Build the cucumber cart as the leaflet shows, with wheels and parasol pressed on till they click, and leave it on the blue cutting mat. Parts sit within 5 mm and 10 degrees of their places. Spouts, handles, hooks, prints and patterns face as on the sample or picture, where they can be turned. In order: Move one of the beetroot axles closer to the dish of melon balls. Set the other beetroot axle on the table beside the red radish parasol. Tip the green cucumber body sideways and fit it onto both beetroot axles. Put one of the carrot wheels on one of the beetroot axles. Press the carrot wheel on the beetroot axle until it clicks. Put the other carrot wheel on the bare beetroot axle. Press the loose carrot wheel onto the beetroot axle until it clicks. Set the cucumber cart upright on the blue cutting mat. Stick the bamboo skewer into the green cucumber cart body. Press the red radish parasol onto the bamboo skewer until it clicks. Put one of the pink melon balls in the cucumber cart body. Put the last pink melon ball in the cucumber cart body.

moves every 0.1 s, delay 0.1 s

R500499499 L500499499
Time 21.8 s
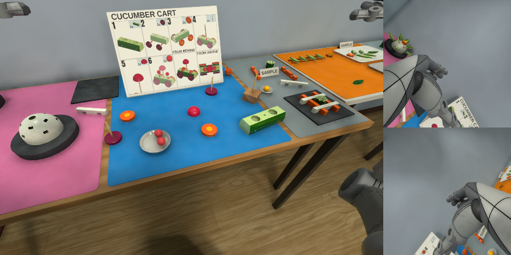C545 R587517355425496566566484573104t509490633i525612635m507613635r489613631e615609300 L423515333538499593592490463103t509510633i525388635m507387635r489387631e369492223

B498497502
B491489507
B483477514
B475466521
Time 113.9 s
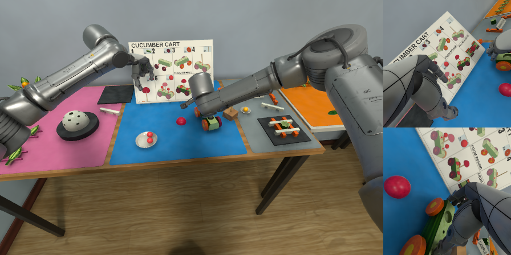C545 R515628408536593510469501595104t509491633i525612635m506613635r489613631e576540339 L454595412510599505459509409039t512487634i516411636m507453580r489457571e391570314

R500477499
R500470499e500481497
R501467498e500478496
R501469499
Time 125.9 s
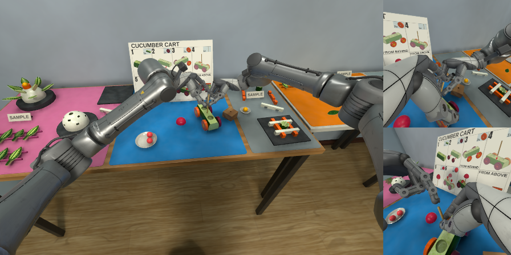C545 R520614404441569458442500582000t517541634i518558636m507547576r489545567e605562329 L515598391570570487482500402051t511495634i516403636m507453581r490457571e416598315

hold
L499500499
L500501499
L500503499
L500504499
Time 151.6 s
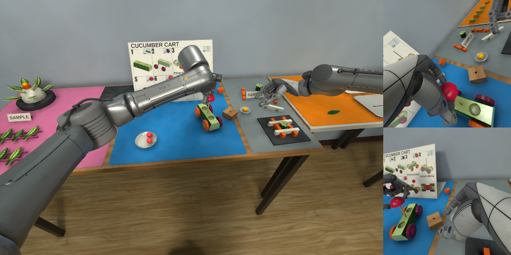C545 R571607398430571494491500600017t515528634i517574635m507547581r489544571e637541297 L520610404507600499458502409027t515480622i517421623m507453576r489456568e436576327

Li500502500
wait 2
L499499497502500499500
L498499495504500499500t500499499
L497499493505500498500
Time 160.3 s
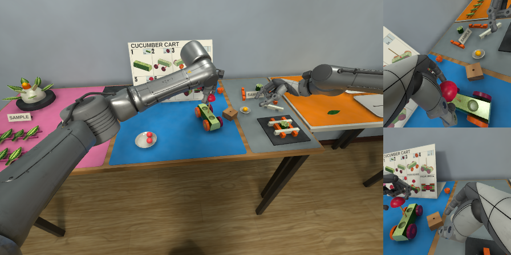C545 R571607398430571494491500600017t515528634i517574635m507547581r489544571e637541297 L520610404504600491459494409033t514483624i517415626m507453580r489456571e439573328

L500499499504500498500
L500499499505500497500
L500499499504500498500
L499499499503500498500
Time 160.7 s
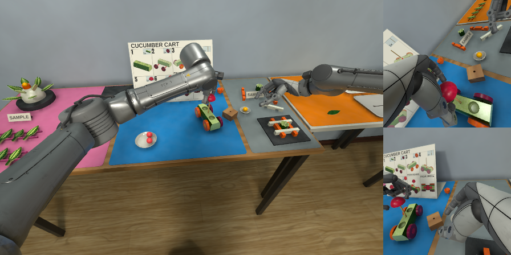C545 R571607398430571494491500600017t515528634i517574635m507547581r489544571e637541297 L521610404506600496458499409033t514483624i517415626m507453580r489456571e438575328

L500499498502500499500
hold
hold
L499499499t500499499i500502498
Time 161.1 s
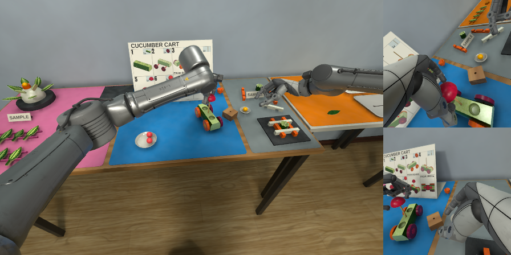C545 R571607398430571494491500600017t515528634i517574635m507547581r489544571e638541297 L521610404507600499459502409033t514483624i517415626m507453580r489456571e436576327

Lt501495498i500505498
Lt501492498i500508498
Lt502490499i501510500
Lt499502501i500502500
Lt499502501i500501499m500500499r500500499
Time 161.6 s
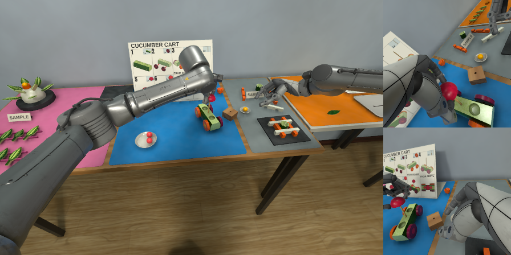C545 R571607398430571494491500600017t515528634i517574635m507547581r489544571e638541297 L521610404507600499459502409025t515478622i517421624m507453580r489456571e436576327

Lm500500497r500500498
Lt500498498i500502499r500500497
Lm500500497
Lt500498499
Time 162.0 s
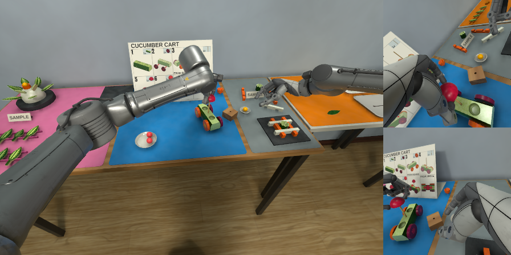C545 R571607398430571494491500600017t515528634i517574635m507547581r489544571e638541298 L521610404507600499459502409027t514481623i517421623m507453578r489456569e436576328

Lt500498500r500500499
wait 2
Lt500499500i500501500
Lt500501500i500499500r500500501
Li500500499
Li500501500
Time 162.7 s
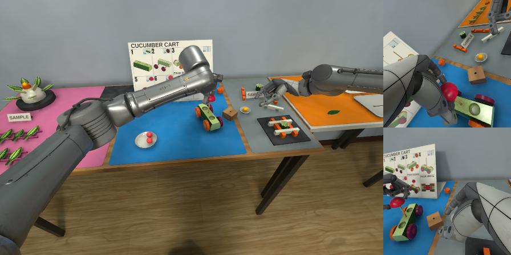C545 R571607398430571494491500600017t515528634i517574635m507547581r489544571e637541297 L521610404507600499459502409028t515481622i517421623m507453576r489456568e436576327

Lt500499500i500501500
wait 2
L499499496502500499500
L498499494504500499500
L497499493505500498500
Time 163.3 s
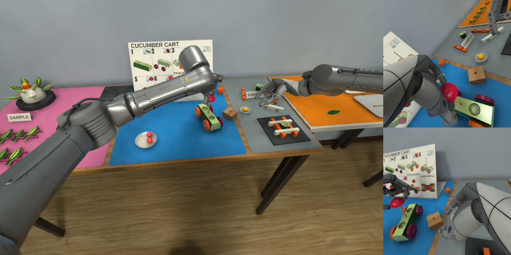C545 R571607398430571494491500600017t515528634i517574635m507547581r489544571e637541297 L521610404508600500459503409027t515481622i517421623m507453576r489456569e436576327

L497499494504500498500t500499499
L497499495
L499499497501500500500
Lt500499500
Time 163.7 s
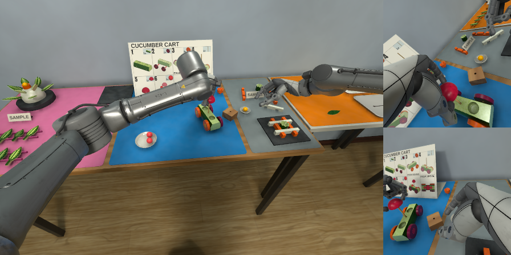C545 R571607398430571494491500600017t515528634i517574635m507547581r489544571e638541298 L520610402510599505459509409027t515481622i517421623m507453576r489456569e432580326

hold
hold
hold
hold
L498499498501500499500i500501500
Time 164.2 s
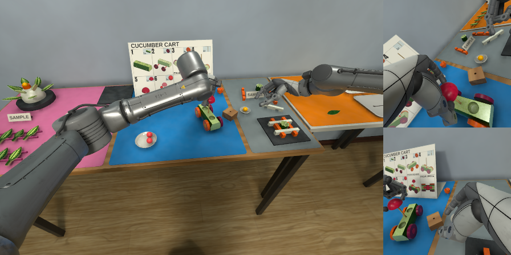C545 R571607398430571494491500600017t515528634i517574635m507547581r489544571e638541298 L520610402509599506459509409027t515480622i517421623m507453576r489456569e432580326

Lt500501501i500499500
L498499498t499504504i499496501
Lt499504504
Li499496501m500500501
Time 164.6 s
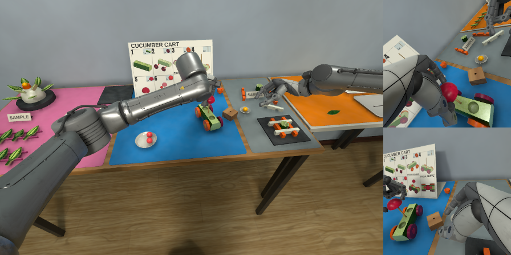C545 R571607398430571494491500600017t515528634i517574635m507547581r489544571e638541298 L520610402510599507459510409031t514483624i516418624m507453576r489456569e432580326

Lt500500499i500498501m500500502r500500501
Lm500500503r500500502
Lm500500503r500500502
hold
Lr500500501
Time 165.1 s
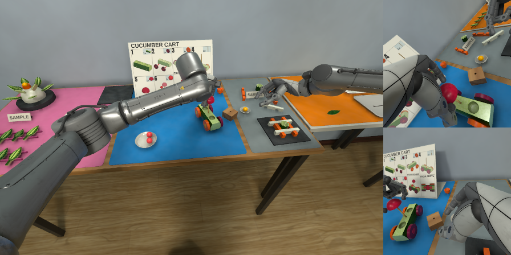C545 R571607398430571494491500600017t515528634i517574635m507547581r489544571e638541298 L520610402510599507459510409033t514483624i516416625m507453579r489456571e432580326

hold
hold
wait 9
L499499499499500500500
L498499498498500500500
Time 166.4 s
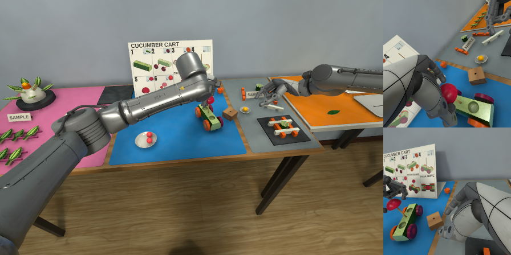C545 R571607398430571494491500600017t515528634i517574635m507547581r489544571e638541298 L520610402510599506459510409033t514484624i516416625m507453580r489456571e432580326

L498498498497500501500
L498498498496500502500
L499498498496500502500
L499499498497500502500
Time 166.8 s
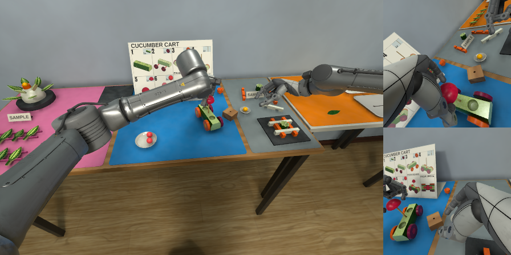C545 R571607398430571494491500600017t515528634i517574635m507547581r489544571e638541298 L519610401508600502459505409033t514484624i516416625m507453580r489456571e433579326

L499499499498500501500
hold
hold
Lt500498499i500502499
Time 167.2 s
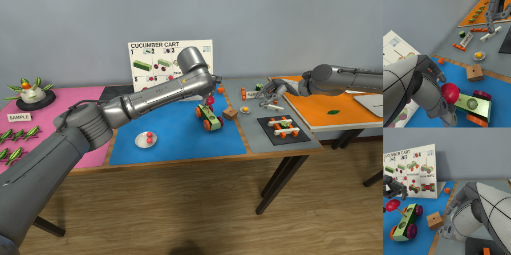C545 R571607398430571494491500600017t515528634i517574635m507547581r489544571e637541297 L519610401507600499459502409033t514484624i516416625m507453580r489456571e434577327

Lt501495498i501505498
Lt502492499i501508499
Lt502490499i501510500
Lt500502501i500502500
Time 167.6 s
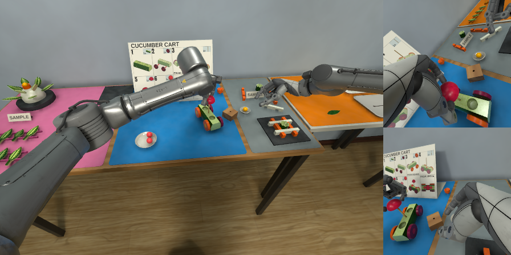C545 R571607398430571494491500600017t515528634i517574635m507547581r489544571e638541298 L519610401507600499459502409026t515479623i517421624m507453580r489456571e434577327

Lt499502501i500501499m500500499r500500499
Lm500500498r500500498
Lt500498498i500502499m500500497r500500497
Lt500497498
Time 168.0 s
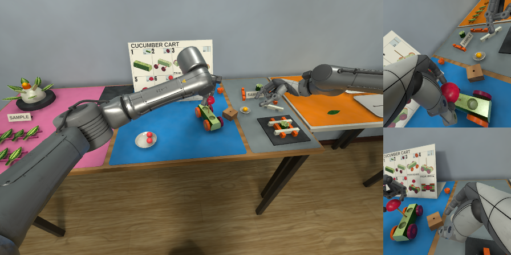C545 R571607398430571494491500600017t515528634i517574635m507547581r489544571e638541298 L519610401507600499459502409028t514481624i517422623m507453578r489456570e434577327

Lm500500498
hold
Lr500499499
hold
L500499499499500502500t500499500
L502499500499500503500
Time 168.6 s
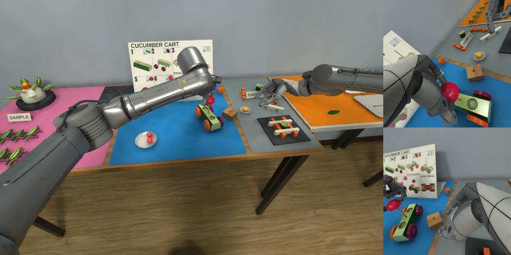C545 R571607398430571494491500600017t515528634i517574635m507547581r489544571e638541297 L519610401507600499459502409026t515480622i517422623m507453576r489456567e434577327

L504498500498500505500m500500501r500501501
L505499500498499505500i500501500
L504499500498499505500
L503499500499500504500
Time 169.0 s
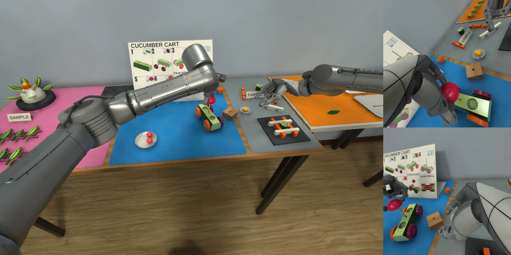C545 R571607398430571494491500600017t515528634i517574635m507547581r489544571e638541297 L521610402501600497459497409027t515481622i517422623m507453577r489456568e438574328

L500499500499500502500m500500501
L498499500499500499500r500500501
L495498500499500496500
L494498501498500495500e495500500
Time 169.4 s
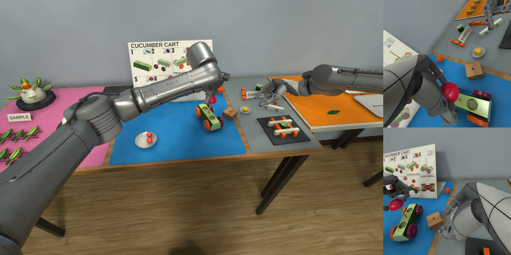C545 R571607398430571494491500600017t515528634i517574635m507547581r489544571e637541298 L521610402498600495460494409027t515480622i517422623m507453578r489457568e441573328

L494499501498500496500e496499500
L496499500499500497500
hold
L498499498500500499500
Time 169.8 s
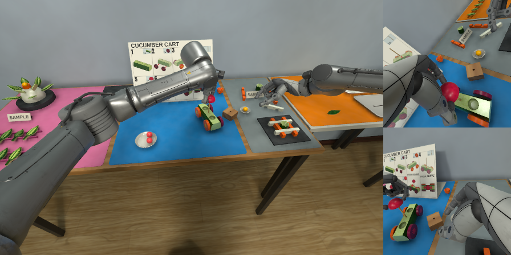C545 R571607398430571494491500600017t515528634i517574635m507547581r489544571e638541297 L520610403504600493459495409027t515480622i517422624m507453578r489456569e438573328

hold
hold
hold
hold
L500499498
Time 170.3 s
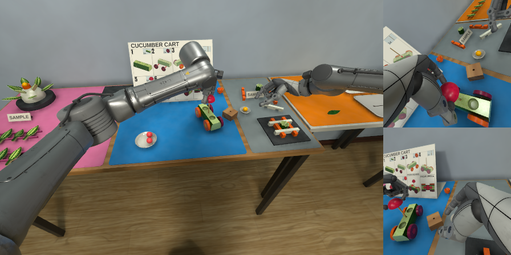C545 R571607398430571494491500600017t515528634i517574635m507547581r489544571e638541297 L520610403505600492459495409027t515480622i517422624m507453578r489456569e438573328

L500499498501500501500
L500499498
L500499498501500501500
L500499498
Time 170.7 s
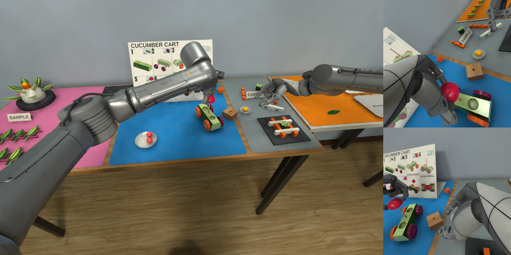C545 R571607398430571494491500600017t515528634i517574635m507547581r489544571e638541297 L520610403504600493459495409027t515480622i517422624m507453578r489456569e438573328

hold
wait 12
L499499498
L499499498501500500500
L498499498
